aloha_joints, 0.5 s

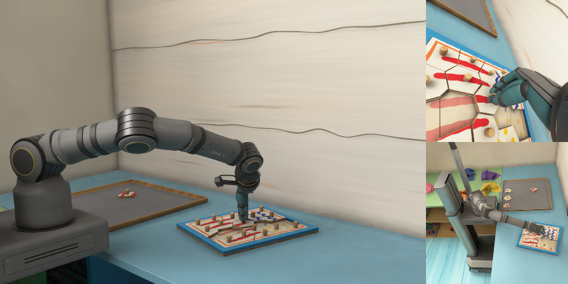R joints 66 72 58 70 -23 50 -70, 544 -199 796, -2 0 -100, 72 69 -2, 5, tips 13 30 105, 18 47 105, 4 48 105. Torso joints 499. Base. Camera -435 -1113 1228, 68 71 -16, 72 -69 -3
[1.145, 1.250, 1.007, 1.229, -0.400, 0.876, -1.216, 0.06, 0.013, 0.030, 0.105, 0.018, 0.047, 0.105, 0.004, 0.048, 0.105, 0.499, 0.000, 0.000, 0.000]

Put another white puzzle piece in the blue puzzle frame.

[1.142, 1.261, 1.001, 1.228, -0.403, 0.867, -1.221, 0.00, 0.011, 0.037, 0.103, 0.018, 0.046, 0.105, 0.004, 0.044, 0.104, 0.499, 0.000, 0.000, 0.000]
